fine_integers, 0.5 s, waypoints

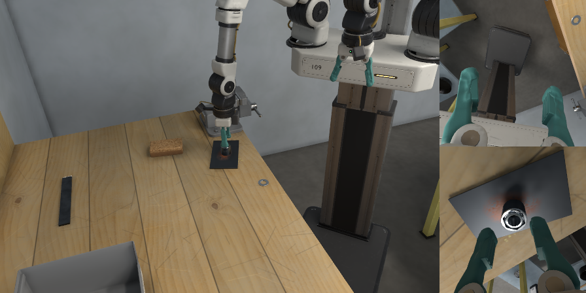R 345 -340 65, 0 0 -100, -95 -31 0, 38. L 340 26 330, 0 0 -100, 0 -100 0, 72. Camera 1264 187 742, -71 -43 -55, -48 88 -6
34509,-34043,6547,-25446,18405,-10,3841,34004,2556,32954,-31394,-4,38,7200

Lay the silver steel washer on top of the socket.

43389,-19596,7180,-28974,12341,-282,1641,33973,2653,32962,-31410,-4,15,7200
